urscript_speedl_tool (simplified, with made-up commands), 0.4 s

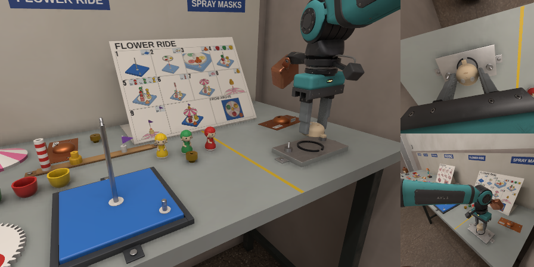R 256 198 542, 0 100 0, -88 0 -47, 49. Camera 263, -1 36 93, 100 3 0

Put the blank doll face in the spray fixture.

speedl(in_tool([0.001, 0.000, 0.009, 0.00, 0.00, 0.00]), a=5)
rq_move(153)
